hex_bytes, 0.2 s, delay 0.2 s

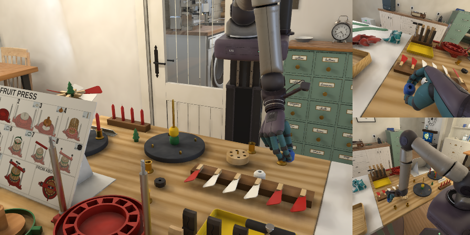R 321 465 869, 35 90 -25, -57 0 -82, 26, tips 15 26 124, 24 67 125, 6 68 125, -10 40 58, -21 41 53. Base. Camera 537, -1 36 93, 100 3 0

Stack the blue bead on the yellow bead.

65B838645800800800E0B80080080080080080080080080080180F7F27FC80B7E9800800800
